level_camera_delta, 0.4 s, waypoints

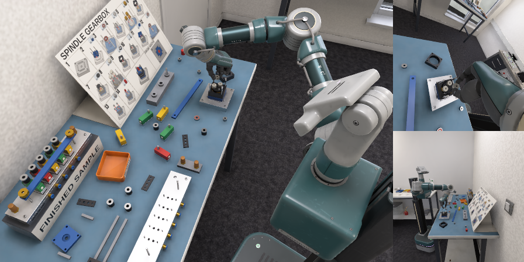R 78 787 867, 0 100 0, 88 0 47, 4, tips 15 34 124, 16 60 125, 7 44 65, -10 41 57, -22 41 52. Base. Camera 915, 0 79 61, 100 0 0

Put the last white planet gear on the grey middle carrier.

R509513491498506500496t500505499i501495498m500500500r500500500l501500500 B500500500
